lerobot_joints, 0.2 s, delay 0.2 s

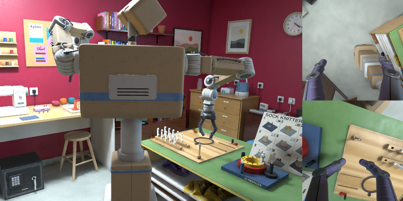R joints 87 83 -116 123 -65 -16 83, 221 -451 923, 0 -1 -100, 73 69 0, 32, tips 0 -25 146, 0 24 147. L joints 129 20 -125 73 -83 40 -136, 454 279 1205, 0 0 -100, 0 -100 0, 126, tips 0 75 146, 0 -74 147. Torso joints 619. Base. Camera -1109 48 1380, 97 -12 -19, -12 -99 2
{"right_j1.pos": 86.8, "right_j2.pos": 83.0, "right_j3.pos": -115.8, "right_j4.pos": 122.7, "right_j5.pos": -64.9, "right_j6.pos": -16.2, "right_j7.pos": 82.9, "right_grip.pos": 26, "right_thumb_x.pos": 0.0, "right_thumb_y.pos": -24.8, "right_thumb_z.pos": 145.8, "right_index_x.pos": 0.0, "right_index_y.pos": 24.0, "right_index_z.pos": 146.5, "left_j1.pos": 128.9, "left_j2.pos": 19.9, "left_j3.pos": -125.2, "left_j4.pos": 72.6, "left_j5.pos": -83.4, "left_j6.pos": 39.9, "left_j7.pos": -136.3, "left_grip.pos": 100, "left_thumb_x.pos": 0.0, "left_thumb_y.pos": 74.6, "left_thumb_z.pos": 146.0, "left_index_x.pos": 0.0, "left_index_y.pos": -74.1, "left_index_z.pos": 146.5, "t1.pos": 618.7, "forward.pos": 0.0, "left.pos": 0.0, "turn_left.pos": 0.0}

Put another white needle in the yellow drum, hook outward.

{"right_j1.pos": 87.2, "right_j2.pos": 58.4, "right_j3.pos": -115.0, "right_j4.pos": 113.8, "right_j5.pos": -64.6, "right_j6.pos": -12.6, "right_j7.pos": 106.5, "right_grip.pos": 26, "right_thumb_x.pos": 0.0, "right_thumb_y.pos": -25.4, "right_thumb_z.pos": 145.7, "right_index_x.pos": 0.0, "right_index_y.pos": 24.1, "right_index_z.pos": 146.5, "left_j1.pos": 129.0, "left_j2.pos": 19.9, "left_j3.pos": -125.1, "left_j4.pos": 72.9, "left_j5.pos": -83.5, "left_j6.pos": 40.0, "left_j7.pos": -136.2, "left_grip.pos": 100, "left_thumb_x.pos": 0.0, "left_thumb_y.pos": 74.6, "left_thumb_z.pos": 146.0, "left_index_x.pos": 0.0, "left_index_y.pos": -74.1, "left_index_z.pos": 146.5, "t1.pos": 618.3, "forward.pos": 0.0, "left.pos": 0.0, "turn_left.pos": 0.0}
